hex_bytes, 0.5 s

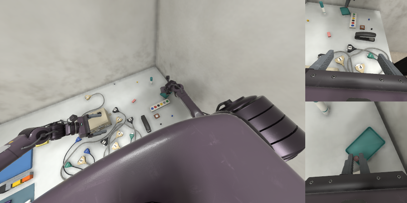R 116 762 549, -8 91 41, 98 1 17, 13. L -316 617 202, 72 58 38, 48 -2 -88, 110. Base. Camera 840, 0 86 50, 100 0 0

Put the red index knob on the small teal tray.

8A09769F57A18128D9FEE803801803800800800000800800800
